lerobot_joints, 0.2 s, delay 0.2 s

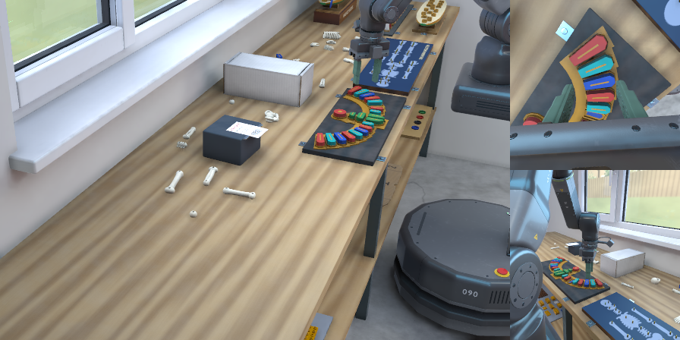R joints -41 39 102 1 38 86, 422 227 79, 1 2 -100, -71 -70 -2, 56. Torso joints 427. Base. Camera 28 2262 833, 30 -83 -47, -93 -36 3
{"j1.pos": -40.6, "j2.pos": 38.7, "j3.pos": 102.2, "j4.pos": 0.6, "j5.pos": 38.1, "j6.pos": 85.7, "grip.pos": 51, "t1.pos": 427.3, "forward.pos": 0.0, "left.pos": 0.0, "turn_left.pos": 0.0}

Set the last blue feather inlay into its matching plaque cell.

{"j1.pos": -27.2, "j2.pos": 41.7, "j3.pos": 94.4, "j4.pos": 0.7, "j5.pos": 40.7, "j6.pos": 56.0, "grip.pos": 47, "t1.pos": 427.2, "forward.pos": 0.0, "left.pos": 0.1, "turn_left.pos": 0.0}
